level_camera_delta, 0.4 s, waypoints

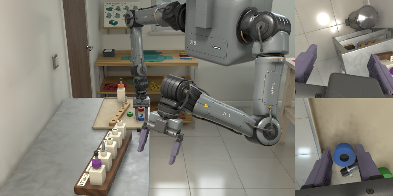R -42 768 1659, -1 100 0, -100 -1 -7, 44. L 23 498 809, -27 94 -20, -89 -17 42, 94. Camera 1640, 0 36 93, 100 1 0

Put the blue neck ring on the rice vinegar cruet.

R500503500500500500460 L500500500
